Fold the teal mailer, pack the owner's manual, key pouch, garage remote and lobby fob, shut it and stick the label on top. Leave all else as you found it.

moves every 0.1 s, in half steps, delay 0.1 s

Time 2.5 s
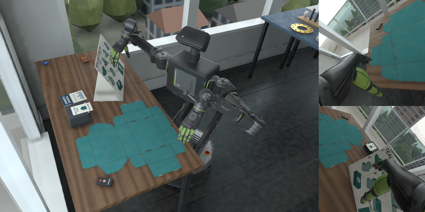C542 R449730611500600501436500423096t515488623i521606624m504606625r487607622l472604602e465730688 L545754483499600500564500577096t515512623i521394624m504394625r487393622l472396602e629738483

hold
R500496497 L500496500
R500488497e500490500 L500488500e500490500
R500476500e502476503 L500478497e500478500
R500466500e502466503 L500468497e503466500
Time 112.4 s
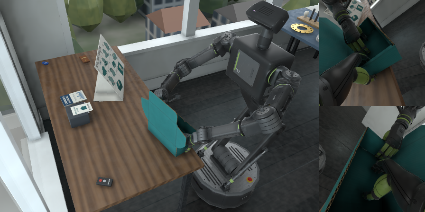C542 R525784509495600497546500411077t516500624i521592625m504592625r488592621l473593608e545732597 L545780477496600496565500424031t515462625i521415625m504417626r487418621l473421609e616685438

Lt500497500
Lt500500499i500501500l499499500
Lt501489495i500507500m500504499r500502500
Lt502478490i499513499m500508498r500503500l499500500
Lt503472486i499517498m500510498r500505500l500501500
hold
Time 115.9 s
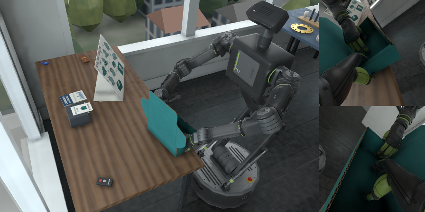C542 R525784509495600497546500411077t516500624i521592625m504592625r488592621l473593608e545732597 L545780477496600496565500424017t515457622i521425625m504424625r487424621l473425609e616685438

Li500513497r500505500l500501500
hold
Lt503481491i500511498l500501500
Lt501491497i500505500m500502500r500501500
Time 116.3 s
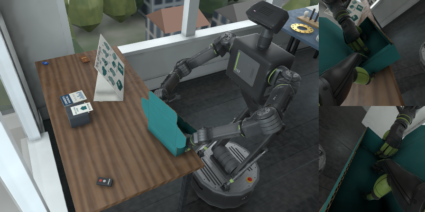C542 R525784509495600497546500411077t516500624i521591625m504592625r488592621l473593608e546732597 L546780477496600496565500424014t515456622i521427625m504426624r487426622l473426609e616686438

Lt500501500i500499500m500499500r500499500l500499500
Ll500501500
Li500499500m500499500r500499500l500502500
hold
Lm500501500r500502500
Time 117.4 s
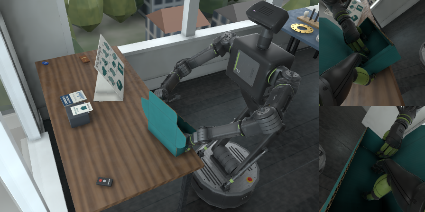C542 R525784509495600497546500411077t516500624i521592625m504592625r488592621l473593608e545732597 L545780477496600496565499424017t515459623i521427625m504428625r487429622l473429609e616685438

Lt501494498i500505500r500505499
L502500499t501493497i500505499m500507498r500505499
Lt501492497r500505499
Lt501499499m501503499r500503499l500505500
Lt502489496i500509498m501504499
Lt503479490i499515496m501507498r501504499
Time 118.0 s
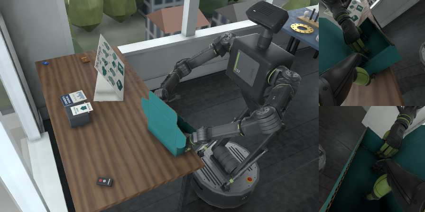C542 R525784509495600497546500411077t516500624i521592625m504592625r488592621l473593608e545732597 L545780477496600496565500424015t515461623i521431625m504430625r487430622l473430609e616685438

Lt503475488i499516495m500508497l500501500
Ll500501500
Lt503478490m500506498r500504499l500502500
Li500511497l500501500
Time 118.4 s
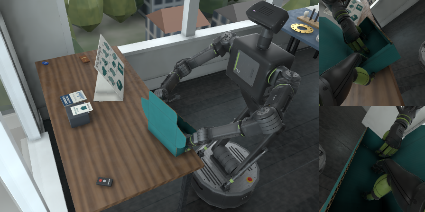C542 R525784509495600497546500411077t516500624i521591625m504592625r488592621l473593608e545732597 L546780477497600496565499424005t515455621i520437624m504435623r488434621l473433609e616685438

Ll500501500
Lm500504499r500502500
L498496504500500503500t503482492
L498494504495500514500t502485493i500509497m500503499
L497494502489500525500t502487494i500507498
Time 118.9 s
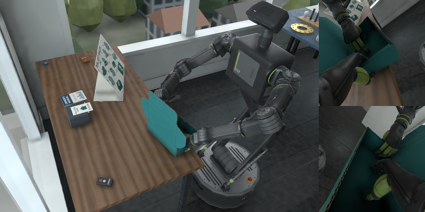C542 R525784509495600497546500411077t516499624i521591625m504592625r488592621l473593608e546732597 L546780477496600496565500424005t515456621i521437624m504435624r488434621l473434609e616685438

L497492502485500531500t502489495m500502499
L497490502486498532500t501490496i500506499
L496490501488498534500i500505499m500501500e491470509
L496490501488498534500e500494500
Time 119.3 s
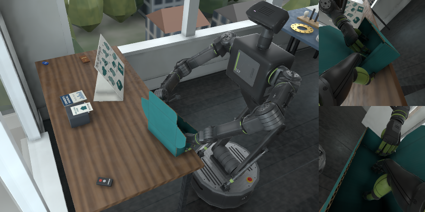C542 R525784509495600497546500411077t516500624i521591625m504592625r488592621l473593608e546732597 L545780477477597487565505424006t516457622i521437624m504435624r488434621l473434609e616679439

L494490499485496533500t499489496m500501500e505504496
L497492500486496532500i499503499e508514494
L497496500490498524500l500501500e510520493
L497500500495498516500t498488495e509522491
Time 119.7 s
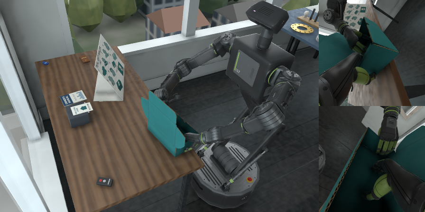C542 R525784509495600497545500411077t516500624i520591625m504592625r488592621l473593608e545732597 L544779476456587478564513424006t517458623i521438624m504435624r488434622l473432609e616680438

Re508504501 L497504500497498510500e508522494
L494510499m500502499e508526494
L498514501t497489496l501502499e508526494
L499518498i500502500e504522495
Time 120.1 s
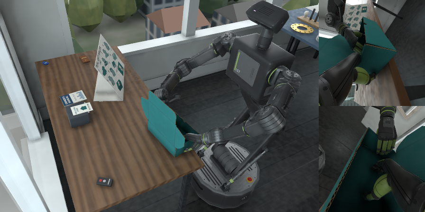C542 R525784509495600497545500411077t516500624i520591625m504592625r488592621l473593608e545732597 L544780476450583475564516425006t516458623i521438624m504435624r488434622l472431609e618684437

L499518498e500520500
Lt501488495i500505498m500502500l500501500e500516500
Li500505498
hold
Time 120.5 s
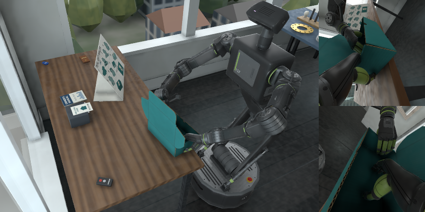C542 R525784509494600497545500411077t515500624i519592625m504592625r488592621l473593608e545732597 L544780476451583476564516425006t515458623i521439624m504436624r488434622l473431609e619685436

R505522506 L499516498497500500500t502485494i500506498
R505496506t500502501i502501500m500501500r500501500l500502499e507508500 L497510500499502491500t503479490i500509497m500504498r500504499e497500502
R503462508t500500501i502502500m500502500r500503500l500503499e491486509 L496500498500504483500t503478490i499510497
R494424502500500500500t500497500i501503500m500503500l500504498e477466509 L493494498500504480500
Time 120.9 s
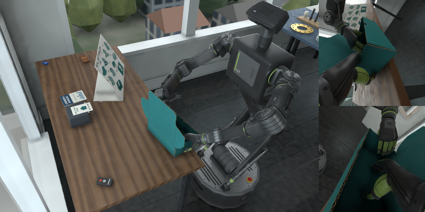C542 R526783510495600498545500411076t515502624i521592625m504592625r488593621l473593608e546733597 L543780476454586476564513424005t515457622i521438624m504436624r488434621l473431609e619684436

R485402503500504500500t500497500m500503500r500503500e473458507 L497488500502504479500i499512496m500505499
R486400508e477460502 L502486503l500501500
R485406513499504498500e479460505 Li500514495
R481422531496512498500l499503499e486472528 Lt501480490l500501500
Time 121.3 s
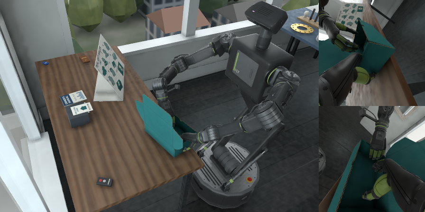C542 R522763511495600498544500410082t515498624i521595625m504595625r488596621l473593608e541725599 L543778475463590478563507423004t516456622i520437625m504436624r487436621l473432609e616678439

R477442554494520495500 L500498500
R477458574490526493500 L490500490500508500500
R475468585489528491500 L482500479500516500500
R476472592487530489500 L480500470499518498500
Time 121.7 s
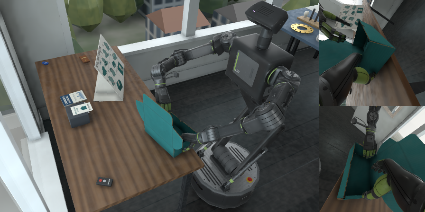C542 R517752523498600493529494404082t515498625i521595625m504595625r488596621l473596607e540722610 L541778474462590479560507420004t516456622i521437625m504436624r488436621l473433609e617679438

R478474585489528491500 L479498468499518498500
R487484554494518495500 L479498468502520499500
L479500468502520499500
L480500465500518500500
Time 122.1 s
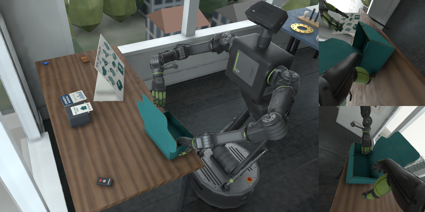C542 R513748537501599486512486402082t515498625i521595625m504595625r488596621l473596606e544721627 L536778468461591485548507413004t516456622i521437625m504437624r488436621l473433609e622690434

R502498499 L479498468500518500500
L489498481
hold
hold
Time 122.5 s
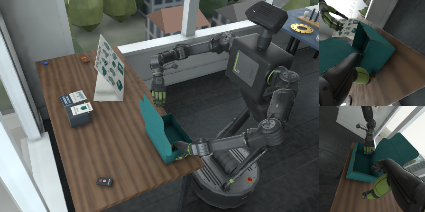C542 R513748537502599487512487402082t515498625i521595625m504595625r488596621l473596606e544721628 L533778462459591489539507408004t516456622i521437625m504437624r488436621l473433609e623697435

Lt500480491i500515495r500501500l500501500
hold
hold
hold
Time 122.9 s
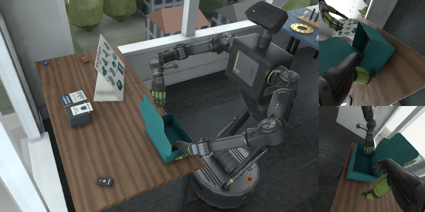C542 R513748537502599487512487402082t515498625i521595625m504595625r488596621l473596606e544721628 L533778462459591489539507408004t516456623i521437625m504437624r487436621l473434609e623697435

L504496502500502500500
hold
L503498500
Lt499481490i499516494l500501500
